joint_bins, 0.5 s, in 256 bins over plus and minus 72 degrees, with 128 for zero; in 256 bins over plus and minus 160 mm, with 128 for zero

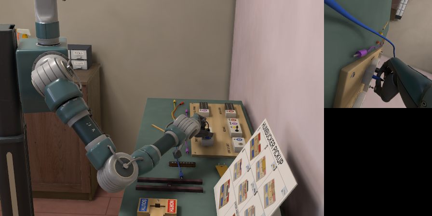R joints 32 33 -42 98 -110 32 78, 621 -2 53, 89 23 -40, -25 97 -1, 0, tips 15 36 106, 18 55 109, 6 45 63, -10 43 56, -22 42 51. Torso joints 642. Base. Camera 98 -1476 713, 21 92 -34, 98 -22 2

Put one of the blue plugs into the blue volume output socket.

128 127 128 126 129 127 126 0 128 128 128 128 128 128 128 128 128 128 128 128 128 128 128 128 128 128 128
